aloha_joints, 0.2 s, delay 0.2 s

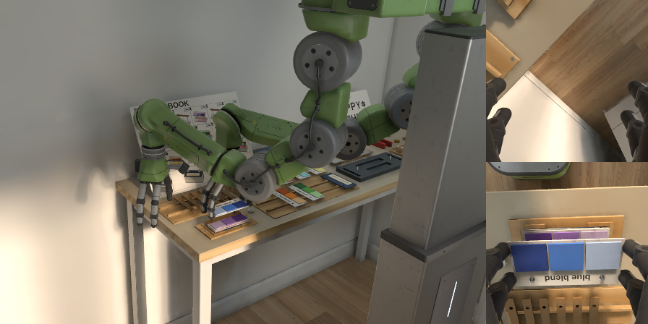R joints -50 22 22 58 135 127 94, 410 198 63, 0 0 -100, -2 100 0, 116, tips 18 -67 148, 18 66 147, -18 66 147, -18 -66 147. L joints 28 0 36 78 118 150 46, 454 400 91, 0 0 -100, -72 69 0, 126, tips 18 72 147, 18 -72 146, -18 -72 147, -18 71 147. Torso joints 756. Base. Camera -585 902 711, 73 -56 -39, -59 -81 4
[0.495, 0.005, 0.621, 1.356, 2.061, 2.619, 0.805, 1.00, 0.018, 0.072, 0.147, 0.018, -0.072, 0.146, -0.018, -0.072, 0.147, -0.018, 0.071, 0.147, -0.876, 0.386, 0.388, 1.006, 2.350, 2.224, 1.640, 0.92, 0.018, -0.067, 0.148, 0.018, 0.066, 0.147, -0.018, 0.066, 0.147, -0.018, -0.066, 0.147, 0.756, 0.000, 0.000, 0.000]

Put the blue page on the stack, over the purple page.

[0.495, 0.005, 0.621, 1.355, 2.061, 2.618, 0.805, 1.00, 0.018, 0.071, 0.147, 0.018, -0.072, 0.146, -0.018, -0.072, 0.147, -0.018, 0.071, 0.147, -0.876, 0.407, 0.330, 0.987, 2.405, 2.135, 1.696, 0.80, 0.018, -0.062, 0.149, 0.018, 0.057, 0.149, -0.018, 0.057, 0.149, -0.018, -0.056, 0.149, 0.756, 0.000, 0.000, 0.000]
